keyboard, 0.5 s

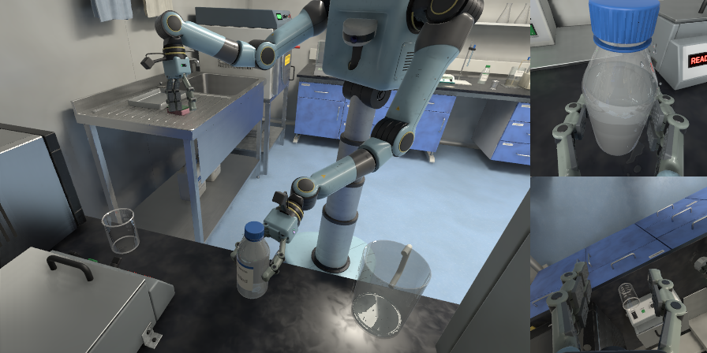R -241 271 863, 12 97 -21, 78 -23 -58, 70. L -14 467 417, -55 32 -77, -82 1 58, 64. Camera 557, 2 51 86, 100 -4 0

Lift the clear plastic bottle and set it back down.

L> d5 f2 s1 q1 x10
